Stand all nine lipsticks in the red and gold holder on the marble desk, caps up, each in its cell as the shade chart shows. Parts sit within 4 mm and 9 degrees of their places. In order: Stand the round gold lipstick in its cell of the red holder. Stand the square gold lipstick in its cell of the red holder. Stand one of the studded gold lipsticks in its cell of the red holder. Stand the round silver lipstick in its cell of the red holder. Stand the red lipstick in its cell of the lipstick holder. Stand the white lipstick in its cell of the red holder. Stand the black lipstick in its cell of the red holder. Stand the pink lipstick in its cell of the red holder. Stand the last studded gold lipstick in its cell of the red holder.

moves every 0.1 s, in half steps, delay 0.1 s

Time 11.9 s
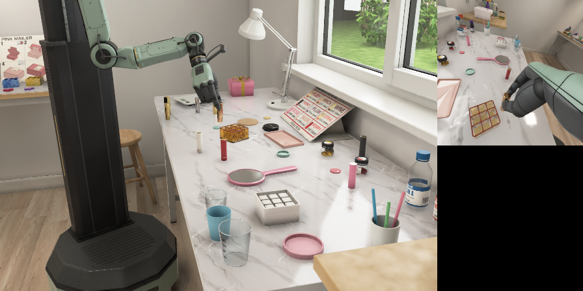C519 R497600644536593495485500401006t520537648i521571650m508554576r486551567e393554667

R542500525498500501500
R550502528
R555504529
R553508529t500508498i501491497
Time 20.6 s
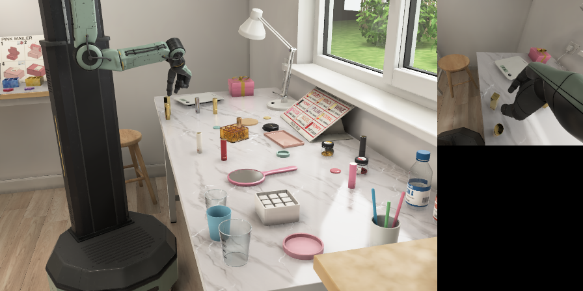C519 R446607737468594515544500590021t519529648i520584650m508553589r486548580e377554664

R495504503500504500500
R487510506503508501500
R481518511502510499500
R475524514500512500500t500502500i500498500
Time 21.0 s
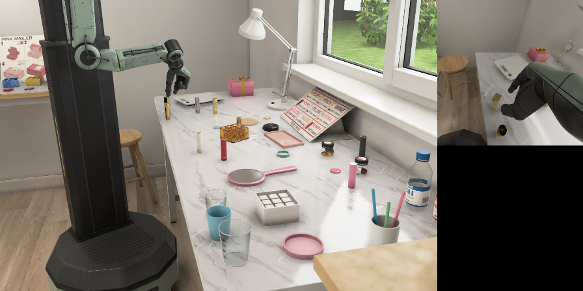C519 R445608738468593517548500588021t519529648i520584650m508553589r486548580e376554663

R475526514500510500500t500505500i500494500
R479522512
R484516509500502500500t500504500i500494500
R490512507t500503500i501494500
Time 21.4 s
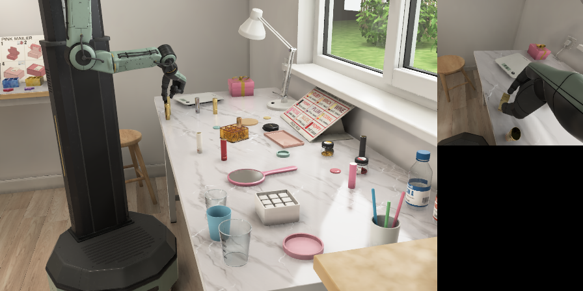C519 R440614741469593519552500585014t519533648i520579650m508553589r486548580e372553660

R493508503t500503500i501494500
Rt500503500i501494500
Rt500504500i501494500
Rt500500499i500498499
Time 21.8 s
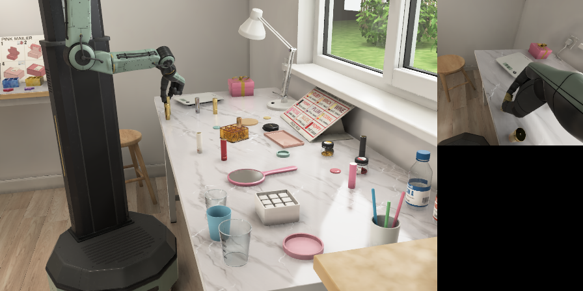C519 R438615742469593519553500585008t520536649i521573651m507553589r486548580e371553659

Rt501507498i501492497m500500498r500500499
Rt501514496i502486495m501500496r500500496
Rt502519495i503482494
Rm500500496r500500496
